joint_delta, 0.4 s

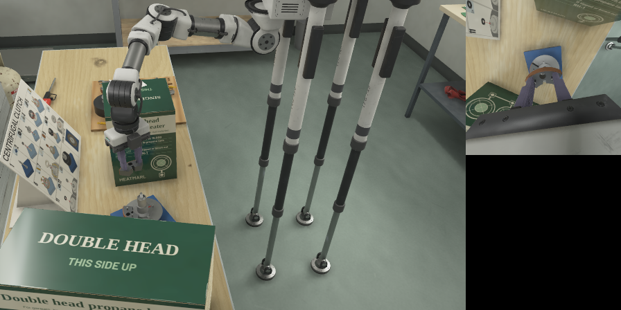R joints -9 104 -102 74 -73 83 136, 673 434 226, -1 0 -100, -83 -56 1, 36. Torso joints 677. Base. Camera 556 1378 1035, -14 -76 -64, -99 13 6

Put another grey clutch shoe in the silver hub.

R491437450503452428545489 B500500500
